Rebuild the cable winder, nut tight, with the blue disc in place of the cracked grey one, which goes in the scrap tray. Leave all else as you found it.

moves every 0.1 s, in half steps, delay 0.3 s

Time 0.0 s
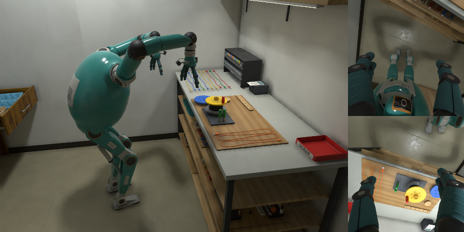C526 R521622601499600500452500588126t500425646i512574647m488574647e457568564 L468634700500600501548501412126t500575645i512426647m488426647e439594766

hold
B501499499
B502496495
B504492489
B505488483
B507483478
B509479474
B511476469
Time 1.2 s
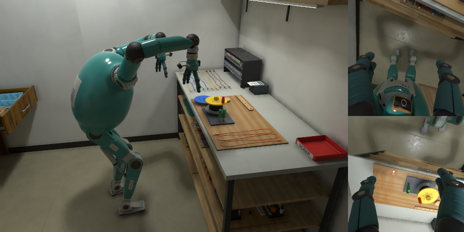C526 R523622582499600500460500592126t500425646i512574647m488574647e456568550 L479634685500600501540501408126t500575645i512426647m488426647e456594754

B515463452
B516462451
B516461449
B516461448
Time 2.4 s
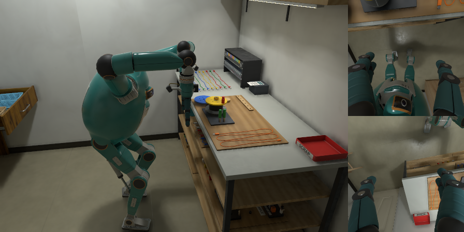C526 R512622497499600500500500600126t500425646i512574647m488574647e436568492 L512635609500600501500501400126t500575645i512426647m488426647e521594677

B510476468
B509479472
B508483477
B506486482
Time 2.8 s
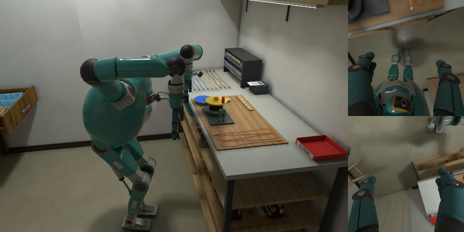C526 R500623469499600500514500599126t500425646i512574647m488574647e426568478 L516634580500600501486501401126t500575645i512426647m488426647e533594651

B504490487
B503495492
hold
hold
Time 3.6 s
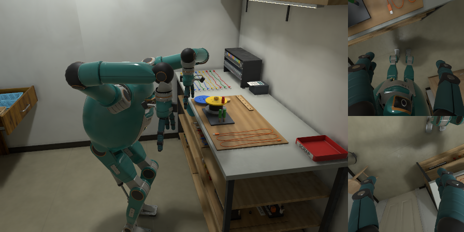C526 R491622454499600500523500597126t500425646i512574647m488574647e417568469 L516634563500600501477501403126t500575645i512426647m488426647e539594632

hold
L506500510500506500500t500493500i500507500m500507500e500492516
L515500526500516500500t500488500i500512500m500512500e499482533
L532502554500532500500t500489500i500512500m500512500e502482568
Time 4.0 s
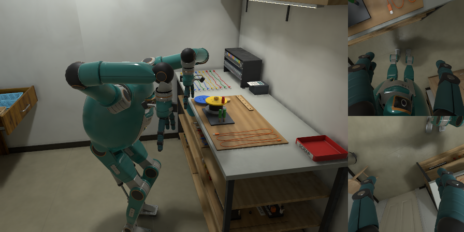C526 R490622454499600500522500597126t500425646i512574647m488574647e417568469 L516634563500600501477501403126t500575645i512426647m488426647e539594632

L549502579500548500500t500491500i500511500m500511500e501490595
L558504596500556500500t500493500i500511500m500511500e499506608
L561504599500560500500t500494500i500511500m500511500e495518606
L561504599500560500500t500494500i500511500m500511500e488522601
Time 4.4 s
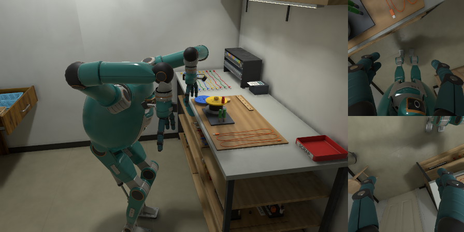C526 R490622454499600500522500597126t500425646i512574647m488574647e417568469 L521635571500600501461501408108t500564646i512438647m488438647e539591640

L561502599500560500500t500493500i500511500m500511500e477506601
L561502599501560499500t500493500i500511500m500511500e469498597
L558506598501560499500t500492500i500511500m500511500
L559502597500562500500t500491500i500512500m500512500
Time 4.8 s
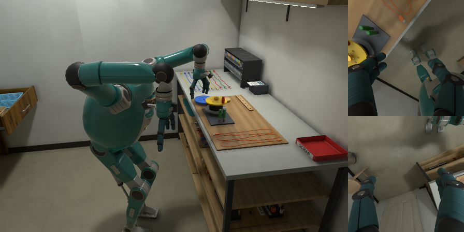C526 R490622454499600500522500597126t500425646i512574647m488574647e417568469 L535635592500600500426500433087t500556646i512451647m488451647e538594662

L561502599500562500500t500491500i500512500m500512500
L561504599501560499500t500491500i500505500m500505500
L561506599501560499500t500491500i500505500m500505500e463506557
L557518594501560499500t500489500
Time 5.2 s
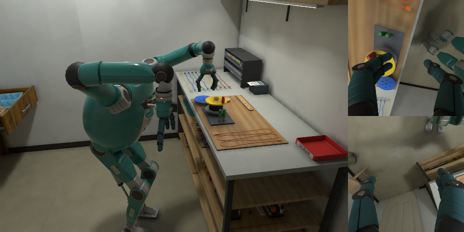C526 R490622454499600500522500597126t500425646i512574647m488574647e417568469 L546636610500600500406500467068t500548646i512463647m488463647e532596682

L553534587501554499500t500497499i500505499m500505499
L540558566501540499500t500486497i500513497m500513497
L525570540500526500500t500497499i500502499m500502499
L510556518500514500500t500486497i500507498m500507498
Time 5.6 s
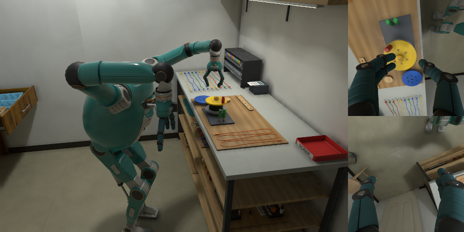C526 R490622454499600500522500597126t500425646i512574647m488574647e417568469 L561639634500600500401500515047t500535646i512470647m488470647e524598695

L504534504t500502501i500493501m500493501
L500514500
hold
Li500497501m500497501
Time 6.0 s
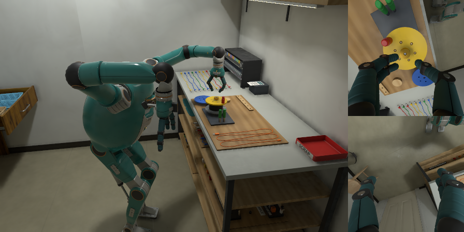C526 R491622454499600500522500597126t500425646i512574647m488574647e417568469 L565651641499600500405499531030t500525644i512478645m488478645e520603700

hold
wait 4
L501508499500498500500
L503520497500496500500
L502538496500496500500
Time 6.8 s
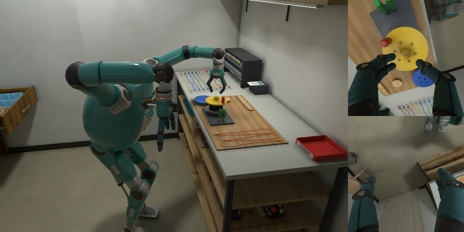C526 R490622454499600500522500597126t500425646i512574647m488574647e417568469 L565652641500600500405500531042t500530645i512471647m488471647e520603701

L500548497501496499500
L500542500
L500530500
L500516500
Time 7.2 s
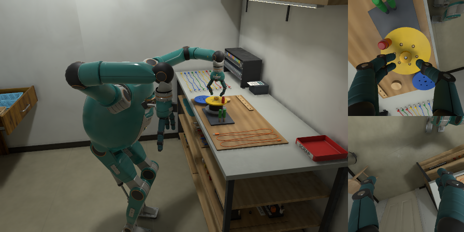C526 R490622454499600500523500597126t500425646i512574647m488574647e417568469 L566658641500600500404500529042t500530645i512471647m488471647e521605700

L500508500
hold
hold
hold
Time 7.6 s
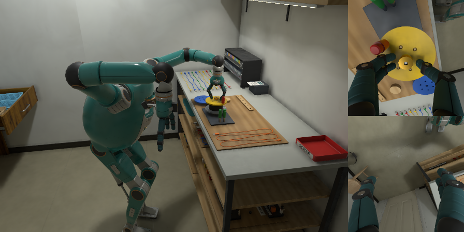C526 R490622454499600500522500597126t500425646i512574647m488574647e417568469 L566663641500600501404500528042t500530645i512471647m488471647e521607701

L500500500500498500500t500492500i500509500m500509500
L500500500500492500500t500488500i500512500m500512500
L500500500499470501500t500488500i500512500m500512500e497494503
L500500500497444500500t500498499i500503499m500503499
L501498499499420499500t500493497i500505498m500505498
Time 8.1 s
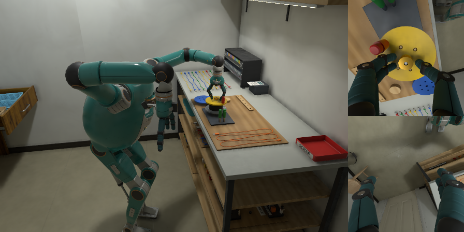C526 R490622454499600500522500597126t500425646i512574647m488574647e417568469 L566664641500600501404500527035t500526645i512474647m488474647e521607701

L501500499500402500500t500484493i500511495m500511495
L500498500500394500500t500481492i500513495m500513495
L501498501499392499500e497494503
L501498501499392499500t500481492i500514495m500514495
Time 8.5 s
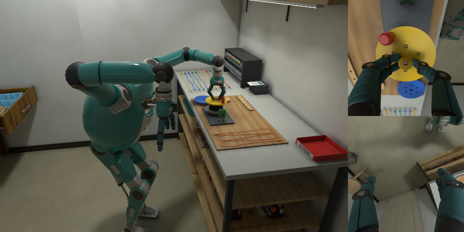C526 R490622454499600500522500597126t500425646i512574647m488574647e417568469 L566664641500600500402500481023t500521645i512481646m488481646e521607701

L501498501500392500500t500480492i500515495m500515495
L501498501500392500500t500479491i500516495
L500498500500392500500t500478491m500515495e499492501
L500498500500392500500i500516494
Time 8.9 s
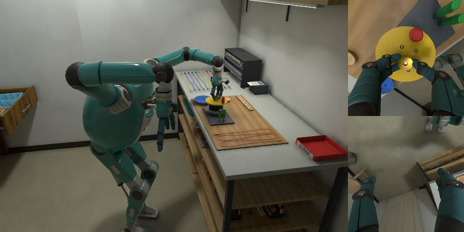C526 R490622454499600500523500597126t500425646i512574647m488574647e418568469 L566664640501600500445501417021t500520645i512482646m488482646e520606701

L500498500499392501500
L499498501497392500500
L499498501499392499500
L499498501500392500500
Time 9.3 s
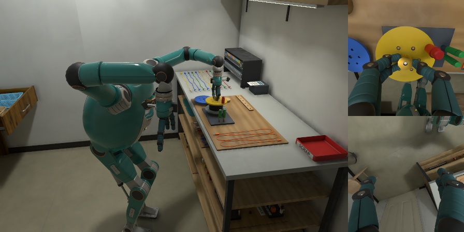C526 R490623454499600500523500597126t500425646i512574647m488574647e418568469 L566664640501600501511501401021t500520645i512482646m488482646e521605701

L499498499500392500500e502490496
L499498499499392501500
L499498499497392500500
L497498500499392499500
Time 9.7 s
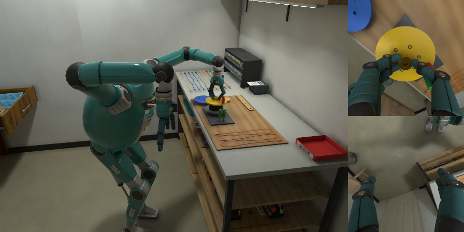C526 R491622454499600500523500597126t500425646i512574647m488574647e418568469 L566664641501600501585500447021t500520645i512482646m488482646e521605701

L499498499500394500500
L499498499499392501500
L499498499500392500500
L499498499500392500500e499494501
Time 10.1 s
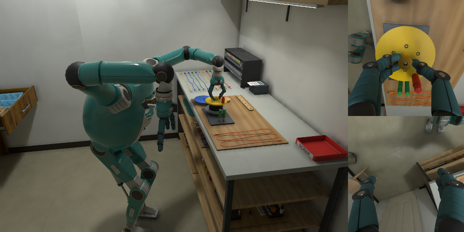C526 R491623454499600500522500597126t500425646i512574647m488574647e418568468 L566664641501600501597499523021t500520645i512482646m488482646e521604701

L499498499499392499500
L500498497499392499500
L500498497500400500500
L500498497500436500500
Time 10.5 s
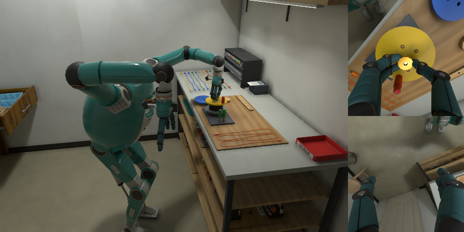C526 R491623454499600500522500597126t500425646i512574647m488574647e417568469 L566664641500600501551499586020t500520645i512482646m488482646e521604700

hold
hold
hold
L500498497499508499500t500489496i500508498m500508498
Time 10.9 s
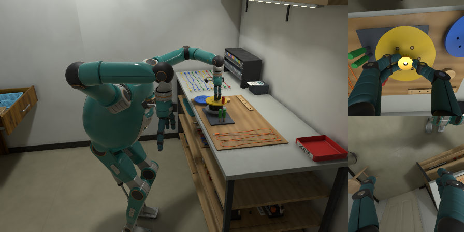C526 R490622454499600500522500597126t500425646i512574647m488574647e417568469 L566664641500600501496499600021t500520645i512482646m488482646e521604700

L500496497500522500500t500501500i500501500m500501500
L500492497500558500500t500501500i500499500m500498500e500492500
L501488499500594500500t500502500i500497500m500497500
L500486500500610500500t500502500i500496500m500496500
